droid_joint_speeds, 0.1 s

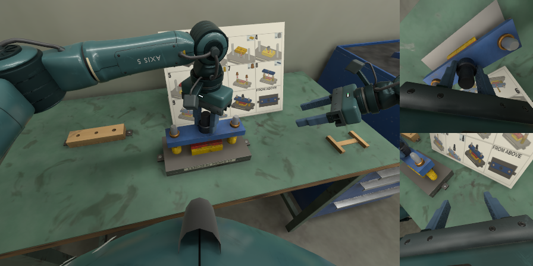R joints 100 75 -113 98 -46 44 -62, 503 -297 963, 37 66 -65, 87 -50 0, 70. L joints 90 11 -87 85 -90 93 -141, 458 -15 967, 0 0 -100, 58 81 0, 38. Torso joints 380. Base. Head 0 47. Camera 109 0 1307, 68 0 -73, 0 -100 0

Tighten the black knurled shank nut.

[0.01, 0.01, 0.00, 0.01, -0.01, 0.00, 0.01, 0.36, 0.00, 0.01, 0.00, 0.01, 0.00, 0.00, -0.42, 0.52, 0.000, 0.000, 0.000, 0.00, 0.00, 0.00]
